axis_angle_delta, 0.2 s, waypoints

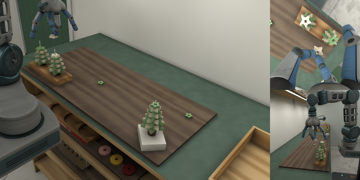R 400 283 201, 1 0 -100, 21 98 0, 3, tips 0 -10 157, 98 0 155, 0 12 158, -98 0 156. Base. Camera -202 -710 639, 64 54 -54, 67 -74 6

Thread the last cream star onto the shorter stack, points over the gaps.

position: -3.2 3.3 0.1; rotation: 0.00 0.07 1.00 8.3; gripper: 0.0; thumb: 0.0 1.3 -0.7; index: 0.0 0.0 0.0; middle: 0.0 -2.0 -1.2; ring: 0.0 0.0 0.0
base: 0.0 0.0 0.0
